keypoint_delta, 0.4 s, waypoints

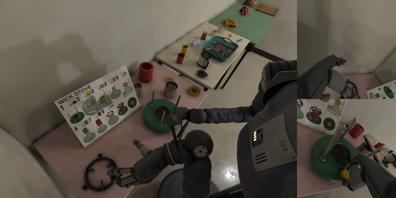R 238 782 492, 0 100 0, -35 0 94, 21, tips 11 28 124, 24 64 125, 6 66 125, -10 43 56, -22 42 51. L -26 486 166, -64 64 42, 54 0 84, 96, tips 15 12 123, 21 -106 124, 4 -106 125, -13 -107 122, -28 -104 102. Camera 1621, 7 77 63, 100 -10 0

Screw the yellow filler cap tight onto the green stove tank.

R502499500485501515514500489t513519494i498491497m499491497r500499501l500500500 L500500500
